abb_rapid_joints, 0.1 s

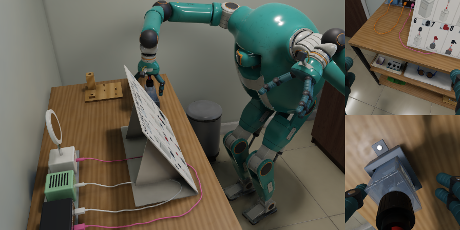R joints 116 51 -82 86 93 -88 102, 570 -127 874, 4 -9 -100, 75 -66 9, 91, tips 0 -55 146, 12 53 146, -12 53 147. L joints 7 69 68 141 -102 94 -60, 392 434 1057, 80 4 -61, 3 -100 -3, 126, tips 0 75 145, 12 -74 147, -12 -74 147. Torso joints 388. Base. Camera 1045 1007 1542, -39 -74 -55, -88 47 -2
T_ROB_R: MoveAbsJ [115.6,51.3,-82.4,86.1,93.5,-87.9,101.5], vmax, fine, tool0;
T_ROB_R: g_MoveTo 91.1;
T_ROB_R: Set_thumb [0.0,-54.9,145.8];
T_ROB_R: Set_index [11.5,53.3,146.3];
T_ROB_R: Set_middle [-11.5,53.3,146.8];
T_ROB_L: MoveAbsJ [6.7,68.6,67.8,140.5,-101.9,93.6,-59.7], vmax, fine, tool0;
T_ROB_L: g_MoveTo 126.1;
T_ROB_L: Set_thumb [0.0,75.1,145.4];
T_ROB_L: Set_index [11.5,-74.1,146.5];
T_ROB_L: Set_middle [-11.5,-74.1,146.5];
Set_torso [388.0];
Set_base [0.0,0.0,0.0];

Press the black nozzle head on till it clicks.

T_ROB_R: MoveAbsJ [115.0,50.8,-83.3,85.8,92.8,-87.6,101.7], vmax, fine, tool0;
T_ROB_R: g_MoveTo 91.6;
T_ROB_R: Set_thumb [0.0,-55.1,145.7];
T_ROB_R: Set_index [11.5,53.7,146.3];
T_ROB_R: Set_middle [-11.5,52.9,146.4];
T_ROB_L: MoveAbsJ [6.8,68.9,67.6,140.3,-102.0,93.4,-59.6], vmax, fine, tool0;
